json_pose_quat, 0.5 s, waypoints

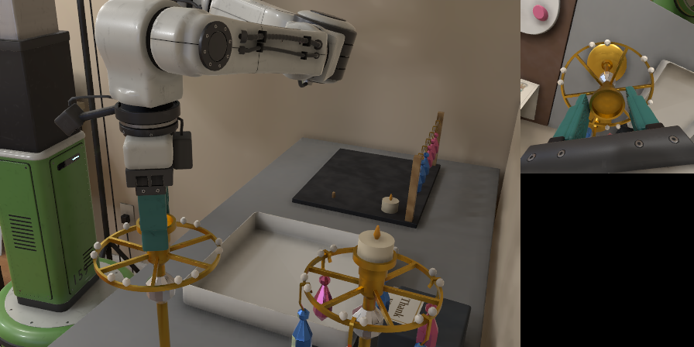R 492 -518 1062, 0 0 -100, -40 92 0, 55. Base. Camera 759 -1019 1367, -24 89 -39, 96 27 1
{"arm": {"position": [0.492, -0.518, 1.062], "rotation": [0.000, -0.204, 0.979, 0.001], "gripper": 0.055}, "base": [0.000, 0.000, 0.000]}

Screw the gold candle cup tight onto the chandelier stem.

{"arm": {"rotation": [0.003, -0.201, 0.980, 0.000], "gripper": 0.042}}
